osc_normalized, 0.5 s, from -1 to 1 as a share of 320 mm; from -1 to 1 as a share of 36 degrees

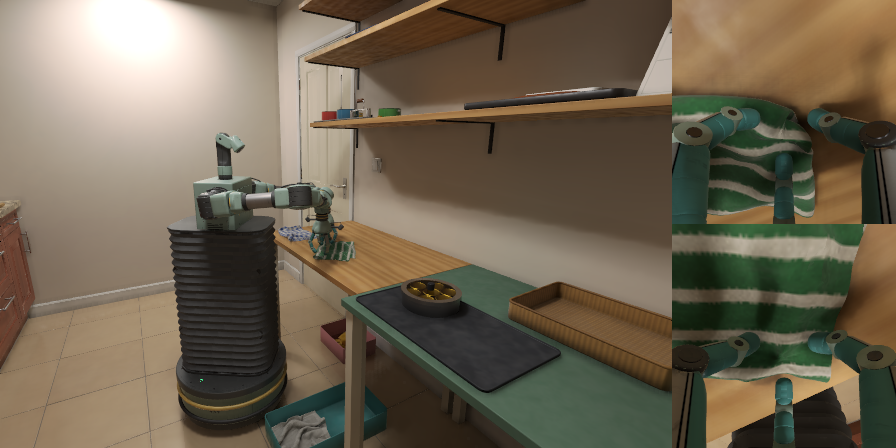R 466 21 30, 1 0 -100, -50 -87 -1, 51, tips 0 -33 147, 29 17 146, -29 17 146. L 465 177 30, 1 0 -100, -50 86 0, 50, tips 0 33 147, 29 -17 147, -29 -17 147. Base. Camera 632 -1552 546, -6 97 -24, 100 7 1

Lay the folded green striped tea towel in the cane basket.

[-0.001, 0.000, 0.076, 0.000, 0.000, 0.000, 0.29, 0.000, 0.000, 0.000, 0.000, 0.000, 0.000, 0.000, 0.000, 0.000, 0.003, 0.000, 0.076, 0.000, 0.000, 0.000, 0.29, 0.000, 0.000, 0.000, 0.000, 0.000, 0.000, 0.000, 0.000, 0.000, 0.000, 0.000, 0.000]
